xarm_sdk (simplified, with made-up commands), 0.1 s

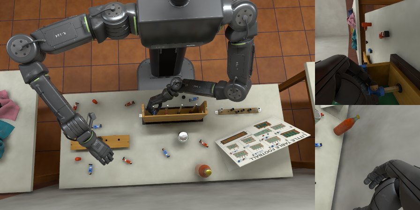R 503 -318 982, 27 -18 -95, 57 82 1, 45, tips 13 11 105, 17 68 106, 3 68 106, -10 68 102, -23 69 92. L 295 -108 724, 73 -23 -65, 18 97 -14, 12, tips 12 -25 105, 18 -48 106, 4 -49 105, -10 -43 102, -24 -45 92. Base. Camera 527 -97 1946, -21 1 -98, 6 100 0
right.set_servo_cartesian([502.8, -318.5, 982.2, 179.5, 18.9, 145.0])
right.set_gripper_position(471)
right.move_thumb(12.7, 10.5, 104.9)
right.move_index(17.4, 67.9, 105.7)
right.move_middle(3.4, 67.8, 105.6)
right.move_ring(-10.3, 67.9, 102.4)
right.move_little(-22.9, 69.1, 91.5)
left.set_servo_cartesian([294.9, -108.0, 723.9, -168.1, 48.7, 178.3])
left.set_gripper_position(122)
left.move_thumb(11.6, -24.6, 104.8)
left.move_index(17.8, -48.4, 105.5)
left.move_middle(3.6, -49.3, 104.8)
left.move_ring(-10.1, -42.5, 101.9)
left.move_little(-23.6, -45.1, 91.8)
base.move(0.0, 0.0, 0.0)

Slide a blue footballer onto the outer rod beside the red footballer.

right.set_servo_cartesian([506.6, -313.0, 958.0, 178.8, 16.4, 133.2])
right.set_gripper_position(424)
right.move_thumb(12.7, 14.5, 103.9)
right.move_index(17.5, 66.7, 105.7)
right.move_middle(3.4, 65.8, 104.6)
right.move_ring(-10.3, 67.1, 102.4)
right.move_little(-22.9, 68.9, 91.5)
left.set_servo_cartesian([295.7, -107.8, 723.3, -168.1, 48.4, 178.3])
left.set_gripper_position(144)
left.move_thumb(11.6, -23.6, 104.8)
left.move_index(17.8, -50.4, 105.5)
left.move_middle(3.6, -51.3, 104.8)
left.move_ring(-10.1, -45.5, 101.9)
left.move_little(-23.6, -48.1, 91.8)
base.move(-0.1, -0.1, 0.0)
